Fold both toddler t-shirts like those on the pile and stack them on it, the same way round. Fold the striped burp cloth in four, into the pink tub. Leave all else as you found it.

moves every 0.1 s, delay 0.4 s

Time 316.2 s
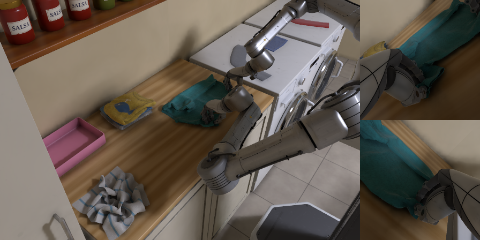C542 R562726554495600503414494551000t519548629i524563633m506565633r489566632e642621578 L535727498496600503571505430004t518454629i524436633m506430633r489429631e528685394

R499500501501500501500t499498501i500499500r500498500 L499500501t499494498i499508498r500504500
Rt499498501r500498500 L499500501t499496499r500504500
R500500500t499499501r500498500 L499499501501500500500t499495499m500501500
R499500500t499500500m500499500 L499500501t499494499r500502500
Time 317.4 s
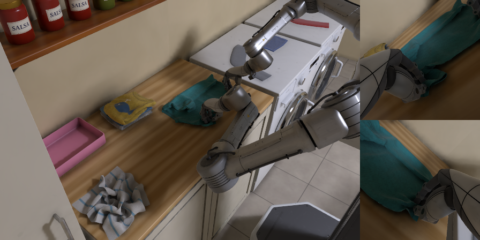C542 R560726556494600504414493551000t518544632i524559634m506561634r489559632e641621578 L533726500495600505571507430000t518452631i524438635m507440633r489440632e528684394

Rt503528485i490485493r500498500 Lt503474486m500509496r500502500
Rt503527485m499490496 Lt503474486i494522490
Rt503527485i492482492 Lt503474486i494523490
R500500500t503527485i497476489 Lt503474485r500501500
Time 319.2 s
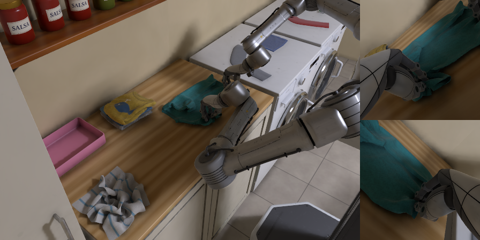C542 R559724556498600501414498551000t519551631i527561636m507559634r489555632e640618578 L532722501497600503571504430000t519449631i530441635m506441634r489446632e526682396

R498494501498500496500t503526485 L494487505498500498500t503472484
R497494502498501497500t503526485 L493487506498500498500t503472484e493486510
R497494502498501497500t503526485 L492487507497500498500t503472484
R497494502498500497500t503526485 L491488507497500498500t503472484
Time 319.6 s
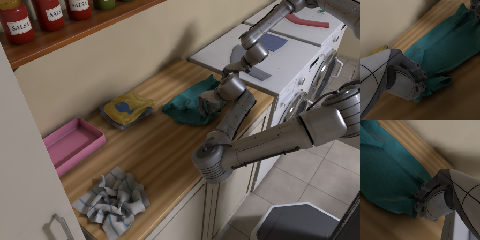C542 R559722557502600498414503551000t519551631i527561636m506559634r489554632e639615577 L530718503500600500571500430000t519449631i530441635m506441634r489446632e524679399

R497495502498500497500t503526485 L490488508498500498500t503472484
R497496503498501496500t503526485 L490490508498500498500t503472484i491521490
R496496503498501496500t503526485e492499496 L490493508498500497500t503472484
R496497503498501497500t503526485 L490495508498500497500t503473484i492522490
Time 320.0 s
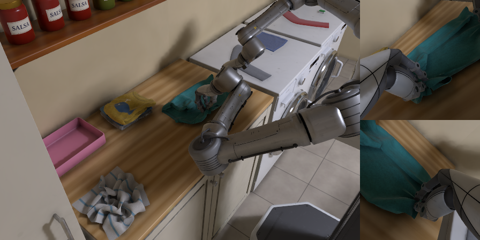C542 R558719558508600495415509552000t519551631i527561636m506559634r489554632e638613576 L527713505503600496571495430000t519449631i530441635m506441634r489446632e521673403

R495498504498500497500t503526485 L490497508498500498500t503473485i494524489
R495499504497500497500t503526485 L490498508498500498500t503473485
R495499504497501497500t503526485 L490498509498500498500t503473485
R495499504498501497500t503526485 L489498509498500498500t503473485
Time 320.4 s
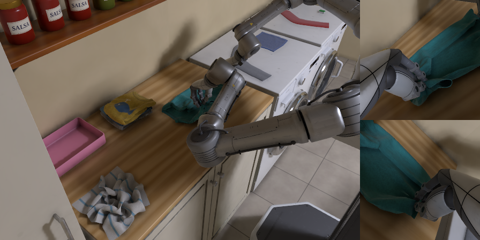C542 R556718559513599492416515552000t519551631i527561636m506559634r489554632e636611575 L522709509507599493571490430000t519448631i527439636m506441635r489446632e520669407

R495499504498500497500t503526485 L489498509498500498500t503473485
R495499504498500497500t503526485 L490498508498500498500t503473484i494525488
R496500504498501497500t503526485 L491499508498500498500t503473484
R496500503498501497500t503526485 L491499507498500498500t503473484
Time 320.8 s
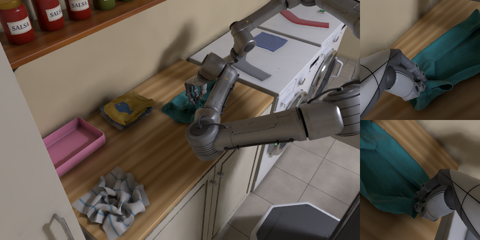C542 R553718561518598488417521552000t519551630i527561636m506559634r489554632e635613574 L518708513511599489570485430000t519448631i527438636m506441635r489446632e519666411

R496500503t503526485 L491501507498500498500t503473484
R497501503499500498500t503526485 L492503506498500499500t503473484
R497502503499501497500t503526485 L492505506498500499500t503473484
R497502503498501498500t503526485 L492508506498500498500t503473484
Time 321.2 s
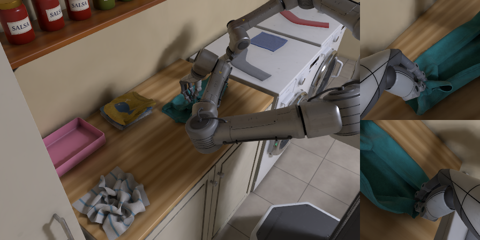C542 R551718563523596485419527552000t519551630i527561636m506559634r489554632e633616574 L513708516515598486569480431000t519448631i527438636m506441635r489446632e519664416

R497502503499500498500t503526485 L492509506t503473485
R497503503499500498500t503526485 L493510505499500499500t503473485
R497504502499501498500t503526485 L493512504498500498500t503473484
R498505502498501498500t503526485 L493513505498500498500t503473484
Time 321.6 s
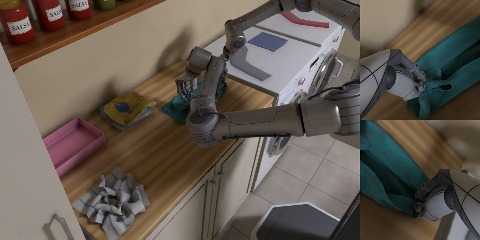C542 R549718565526595483420531552000t519551630i527561636m506559634r489554632e631619573 L509710519517597482569475432000t519448631i527438636m506441635r489446632e520663421

R498505502499500498500t503526485 L494512505499500499500t503473484
R499503501499500499500t503526485 L497507502t503473484
Rt503526485 L500502499500500500500t503473484
Rt503526485 Lt503473485
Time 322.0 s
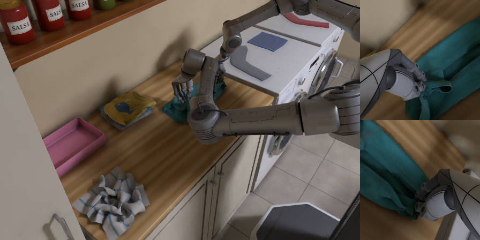C542 R548720566529594481422535552000t519551630i527561636m506559634r489554632e630622572 L505715522521596480568471432000t519448631i527438636m506441635r489446632e521663425

Rt503526485 Lt503473485
Rt503526485 Lt503473484
Rt503526485 Lt503473484
Rt503526485 L500499500t503473484
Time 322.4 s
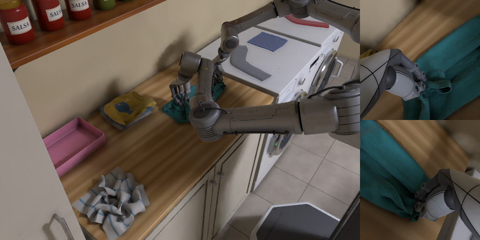C542 R547722567531593479423538551000t519551630i527561636m506559634r489554632e629624572 L503718523522595478567469433000t519448631i527438636m506441635r489446632e522664428

R500499500t503526485 L500499500t503473484
Rt503526485 Lt503473484
Rt503526485 Lt503473484
Rt503526485 Lt503473484
Rt503526485 Lt503473484
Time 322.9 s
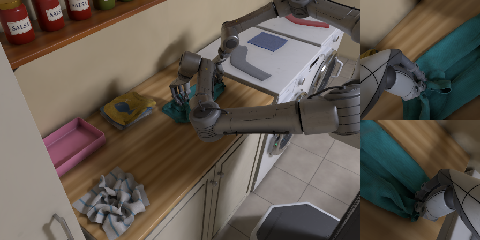C542 R547722567531593479423537551000t519551630i527561636m506559634r489554632e629624572 L503718523522595478567469433000t519448631i527438636m506441635r489446632e522664428

Rt503526485 Lt503473484
Rt503526485 L500500499t503473484
Rt503526485 L498500501499500499500t503473484
R500500499t503526485 L496501503t503473484
R500500500t503526485 L495501504498500499500t503473484
R500500500t503526485 L495502504498500498500t503473484
R500500500t503526485 L496501504t503473484
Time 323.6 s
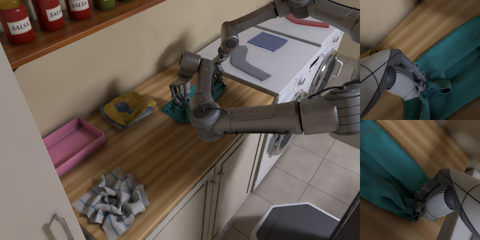C542 R547722567531593479423537551000t519551630i527561636m506559634r489554632e629625572 L503719523522595478567469433000t519448631i527438636m506441635r489446632e522664428

R500500500t503526485 L495501504499500499500t503473484
R500500499t503526485 L495501504498500499500t503473484
R500500500t503526485 L496501503t503473484
Rt503526485 L497500501t503473485
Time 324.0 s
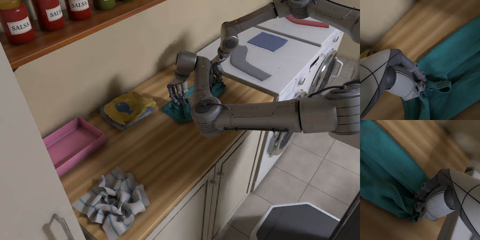C542 R546722567531593479423537551000t519551630i527561636m506559634r489554632e628625572 L501720525525594476566465434000t519448631i527438636m506441635r489446632e523663432

Rt503526485 L499499500500500500500t503473485
Rt503526485 Lt503473484
Rt503526485 Lt503473484
Rt503526485 Lt503473484
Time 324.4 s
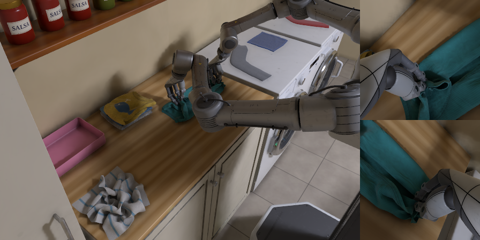C542 R546723568531593479423537551000t519551630i527561636m506559634r489554632e628626571 L499721527526593474566463434000t519448631i527438636m506441635r489446632e525662436

Rt503526485 Lt503473484
R500499499t502523488i494478490m499491496r500501500 Lt502476487i494523490m500510496
R499499500501500501500t500510496i496486495m500495498r500504500 L499499500t500490495i496515494m500505497r500497500
R498499501t498493502i496499499m500502500r500508500 L498499501501500501500t498507502i497503498m500499500r500492500
R498498501501500501500t497486503i494505500m501505500r500508500 L498498502502500502500t497515503i497497499m500495500r500492500
R499498501502500502500t497486504i496502499m500504500 L498498501t497514504i497500499m500497501r500494500
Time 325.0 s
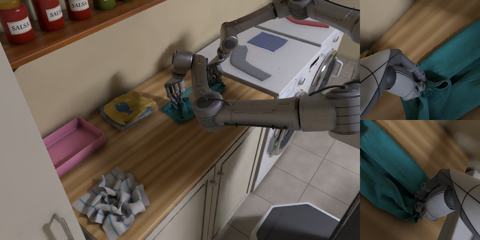C542 R546723568531593479423537551000t519551630i527561636m506559634r489554632e628626571 L498720527526593474566463434000t519448631i527438636m506441635r489446632e525661437

R499497500t497485503i498505500m500506501r500506500 L498498501502500501500t498514503i498496500m500495501r500494500
R499497500501500501500t499494501m500503500r500504500 L499497501502500501500t499505500i499497500m500498500r500496500
R499498500501500502500t499496499i501506500m500505500r500506500 L499497500t499504499i500494500m500495499r500494500e500496504
R499498501t500501499i501502500m500502500r500502500 L499497500501500502500t500499499i501498500m500499499r500499500
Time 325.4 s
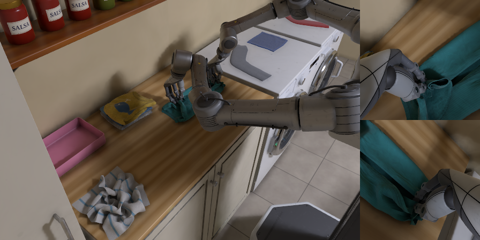C542 R545723569530593480422536552000t518545632i526561635m506561635r489561631e628626571 L497720528525594475566465434000t518455633i526439635m506439635r489439631e525661437

R500497501501500502500t500497500i501504500m500504500r500504500 L499497501502500502500t500503500i501496500m500496500r500496500
R500495500502500502500t500498500 L499497500502500502500
R500493500502500503500t499496500i500504500m500505500r500505500 L499494500503500502500t499506500i500494500m500493500r500494500
R500491499502500504500m500503500r500503500 L499491500503500503500t500503500i500497500m500497500r500497500
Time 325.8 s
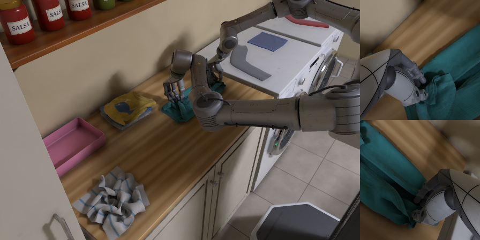C542 R544722569527594482421533552017t516533634i524567635m507567635r489567631e628625571 L496720529524594477567467433015t516466634i524434635m506434635r489433631e525661437

R500487499503500504500t499496500i500503500m500503500r500503500 L499488500503499503500t499505500i500495500m500495500r500495500
R500484499503500504500i500503500m500502500r500502500 L500486500504500503500t500502500i500498500m500498500r500498500
R501483500503500504500t500497500i500503500m500503500r500503500e502487500 L499485500504500503500t499505500i500496500m500495500r500496500
R501482500503500503500t500498500i500503500e501486499 L499484499503500504500t500502500i500498500m500498500r500498500
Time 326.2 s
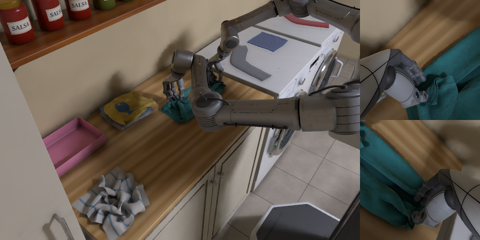C542 R543721570524596484420529553024t515531634i525571635m507571635r489571631e629623572 L495718530521596480568471432023t515469634i525430635m506430635r489429631e524661435

R501482499503500503500t500498500m500502500r500502500 L500483499503500504500t499504500i500496500m500497500r500496500
R501483498502501503500t500498500i500502500m500502500r500502500 L501484498503502503500m500498500
R502483498501502503500t500498500 L501484496503504502500
R503483496501502502500t500498500i500502500m500502500r500502500 L501484493502506501500m500498500r500499500
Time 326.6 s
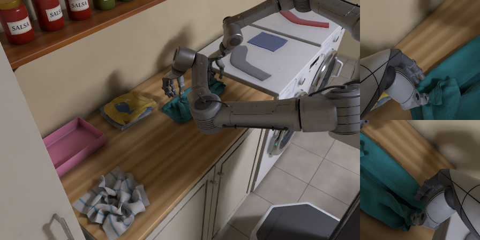C542 R543715570518598488419522554031t515527634i525575635m507575635r489575632e631617572 L494713531516597485569478431032t515473634i525425635m506425635r489425631e522660433

R504483494501501501500i500501500 L501484489502508501500t500501500
R505482493501502501500t500498500i500501500 L500484484502508501500t500501500i500499500r500499500
R507483491502502501500 L500484480502507501500
R508482489502502501500i500501500m500501500r500501500 L501483477502507501500t500501500r500499500
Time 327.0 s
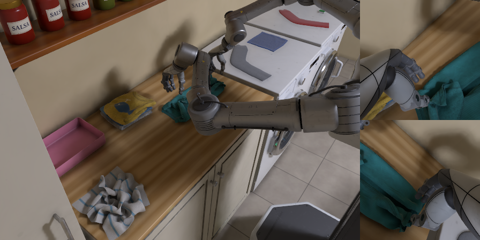C542 R543708570513599490419516556036t514525634i525577635m507577635r489578632e633610573 L494707530511599489568484428039t514477634i525421635m506422635r488421632e520658429

R509482488501502501500t500499500 L501482474502507501500
R510481488501502501500t500498500i500502500m500502500r500502500 L500482472501507501500t500501500i500499500m500499500r500499500
R510481487501502501500 L501483470501508501500e493490469
R511481486501502502500m500502500r500502500 L501481468502508501500t500501500e493488467
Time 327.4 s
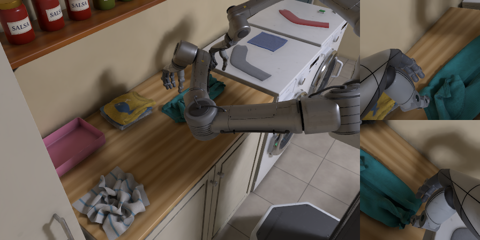C542 R545701568511599492420513558039t514523634i525578635m507578635r489579632e635604572 L494700524508599490560488421041t514478634i525420635m506420635r488420632e517656420

R512480486t500499500m500501500 L501481466502507500500m500499500
R510484488501501501500e503486496 L501485472501505500500
R505492494e498493497 L501492486
hold
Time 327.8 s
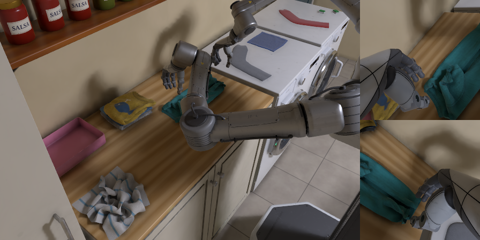C542 R548693563508599494421511561042t514521634i525580635m507580635r489581632e638597572 L494693513504600492551491414043t514479634i525420635m506420635r488419632e514653407

hold
hold
hold
R502498498
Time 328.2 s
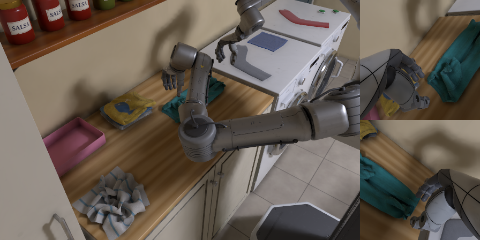C542 R552687558506600495422508562044t514521634i525581635m507581635r489582632e640591571 L494687502503600494544494411044t514479634i525419635m506419635r488419632e513649395

R503498498 L502498498
R502498498
hold
hold
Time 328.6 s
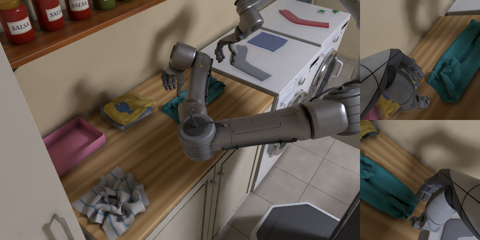C542 R551687559507600495422508562044t514521634i525581635m507581635r489582632e640591571 L494687503503600494545493411044t514479634i525419635m506419635r488419632e513649395

hold
hold
B507499497
B517498493
R500501502 B528498490
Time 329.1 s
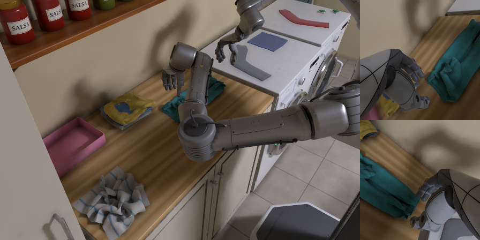C542 R552687558506600495422508562044t514521634i525581635m507581635r489582632e640591571 L494687502503600494545493411044t514479634i525419635m506419635r488419632e513649395

L498502504 B535497488
B538497486
B535497487
R504496498500500500500 B528497490
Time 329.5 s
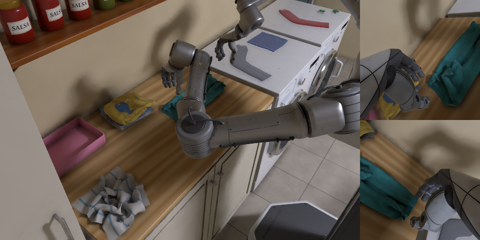C542 R551686562506600495423508563044t514521634i525581635m507581635r489582632e639591573 L492686507503600494543494410044t514479634i525419635m506419635r488419632e510649399

B517498494
hold
hold
hold
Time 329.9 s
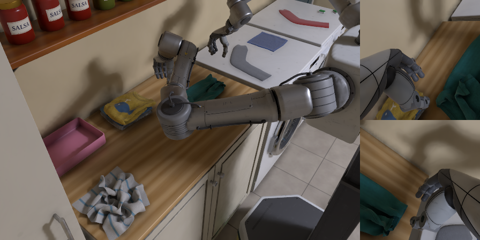C542 R543688579507600494425509566044t514521634i525581635m507581635r489582632e634591584 L483688526503600493540493409044t514479634i525419635m506419635r488419632e498649415

hold
hold
hold
hold
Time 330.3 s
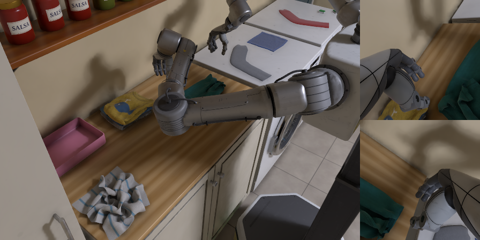C542 R544686580506600494426509567044t514521634i525581635m507581635r489582632e633590588 L483686528503600494539493408044t514479634i525419635m506419635r488419632e495649419

hold
R502498498
hold
R503500501 L503501500500502500500m500501500
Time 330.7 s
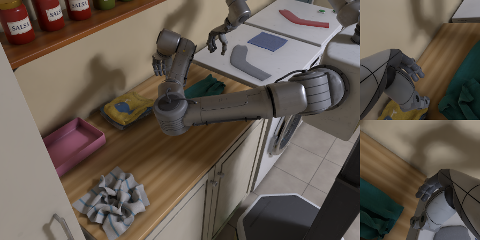C542 R543687581507600494426509567044t514521634i525581635m507581635r489582632e632591588 L482687528503600494539493408044t514479634i525419635m506419635r488419632e495649420

R507499502500498500500 L509504499501509500500
R512498503500497501500 L515507497501514500500
R514497503500496501500 L516508496501516500500t500499500i500501500r500501500
R514498503500496500500 L516509497501516500500
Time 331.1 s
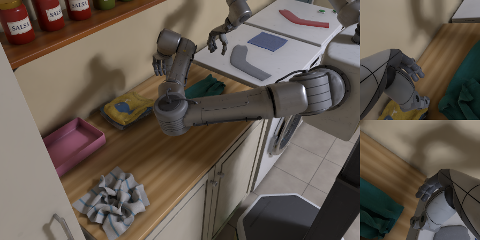C542 R543687580507600494426509567044t514521634i525581635m507581635r489582632e632591588 L482687528503600494539493408044t514479634i525419635m506419635r488419632e495649420

R513499503500497500500 L515509497501516500500t500494499i499503500m500501500
R513499503501497500500 L513510497501516499500t500499500i499500500m500499500r500501500
R513498503501497501500 L512510497501515499500t500496500i500502500m500501500
R513497503500497501500 L512510497501515500500t500501500i501500500r500501500
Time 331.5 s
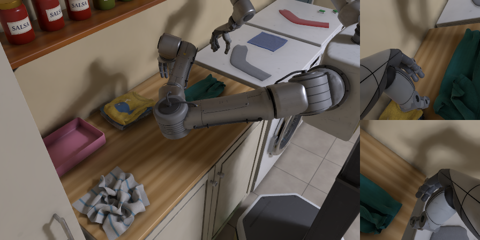C542 R548686582506600495423508563044t514521634i525581635m507581635r489582632e637590589 L488690527501600495520494402043t514479634i525420635m506420635r488419632e495650417

R513498503500496500500 L512510498501516500500t500499500i500501500m500501500
R513498503500496500500 L511511498501516499500t500502500m500502500r500501500
R513498504500497500500 L510511498501516499500m500501500
R513498504500497500500 L509511498501516500500t500501500m500501500r500501500
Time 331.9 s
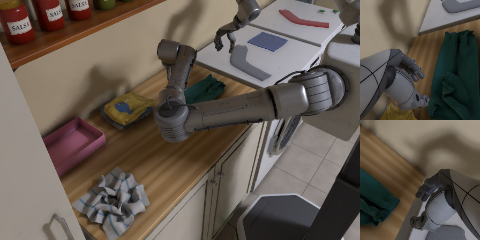C542 R553686584505600496420507560044t514521634i525581635m507581635r489582632e643590591 L493695526501600496496496400038t514475634i525422635m506420635r488420632e495652416

R513499503500497501500 L508511498501516500500t500496500i500502500
R513498503501497501500 L507512498501516499500t500500501i501500500r500501500
R513498503501497500500 L506512498501516499500t500499500i500501500
R513498502500496500500 L504512498501515500500t500501500m500501500
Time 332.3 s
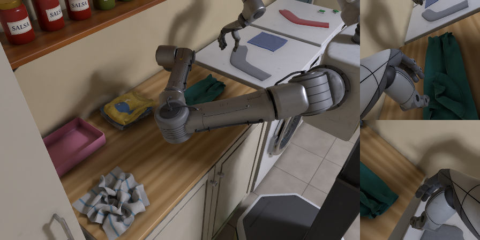C542 R558685586505600496417507555044t514521634i525581635m507581635r489582632e650590592 L497700526500600497472497404039t514477634i524422635m506422635r488421632e496653416

R513498503500496500500 L503512499501515500500r500501500
R511498503 L503513499501513500500m500501500
R506499501500499500500 L501514499501508500500
L501517499500502500500
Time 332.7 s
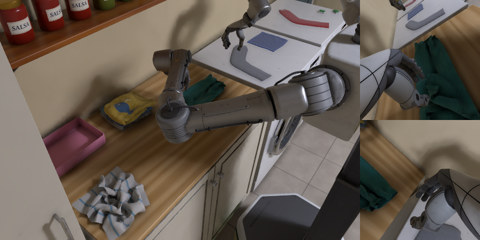C542 R563685587505600497414506551044t514521634i525581635m507581635r489582632e656590593 L500706525500600499450499413037t514475634i525423635m506422635r489422631e496655418

L500518499
L500518499
L501518499e503507503
L501515499
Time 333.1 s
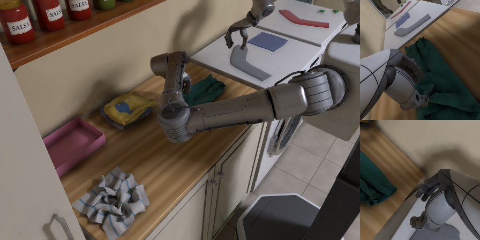C542 R567685589505600498413505548044t514521634i525581635m507581635r489582632e661590594 L500712525500600500437500422036t514476634i524423635m506423635r489423631e497658421

L501510499
L501507499
hold
hold
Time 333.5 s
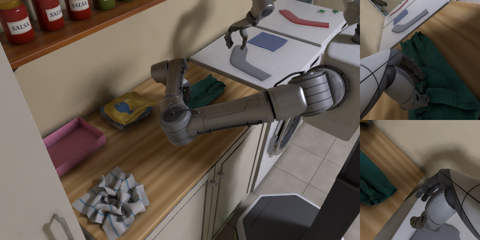C542 R566685589505600498413505548044t514521634i525581635m507581635r489582632e661590594 L500720525500600500438500422036t514476634i524423635m506423635r489423631e498662422

hold
hold
hold
R500500500 L500500500
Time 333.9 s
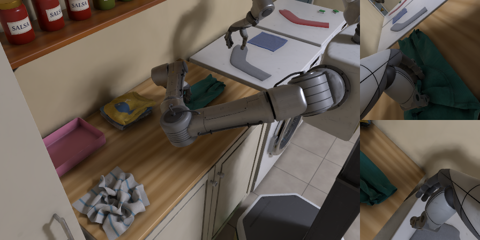C542 R566685589505600498413505548044t514521634i525581635m507581635r489582632e661590594 L500723525500600500438500422036t514476634i524423635m506423635r489423631e499664422

L499500500
hold
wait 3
L501498499i501500500
L501495498
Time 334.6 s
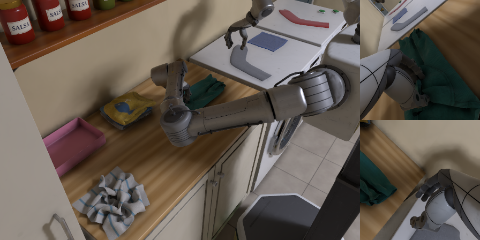C542 R566685589505600498413505548044t514521634i525581635m507581635r489582632e661590594 L500723525500600500438500422036t514476634i525423635m506423635r489423631e499664422

L501490498
L500484498
L500481497i499500500
L500483496
L499488495
L496493492501500499500
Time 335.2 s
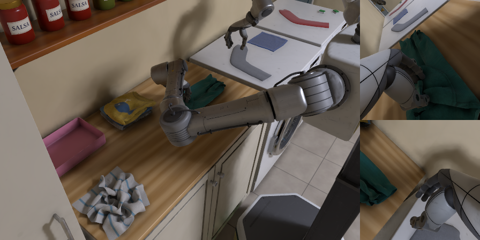C542 R566685589505600498413506548044t514521634i525581635m507581635r489582632e661590594 L500720525500600500438500422036t514476634i525423635m506423635r489423631e499663422

L494498488502500498500
L492501484502500498500
L490502482502500498500
L491503483503500498500
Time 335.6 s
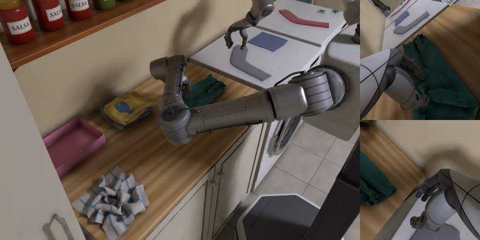C542 R566685589505600498413505548044t514521634i525581635m507581635r489582632e661590594 L499714524500600500438500422036t514476634i524423635m506423635r489423631e498660420

L493503487503500498500
L496504492
L499505496
L500506499
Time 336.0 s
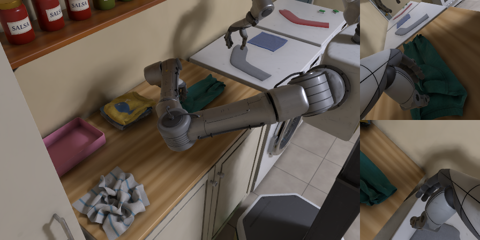C542 R566685589505600498413505548044t514521634i525581635m507581635r489582632e661590594 L495715517503600504438505422036t514476634i524423635m506423635r489423631e498660414

L500507499
L500508499
L500509498
L501510498
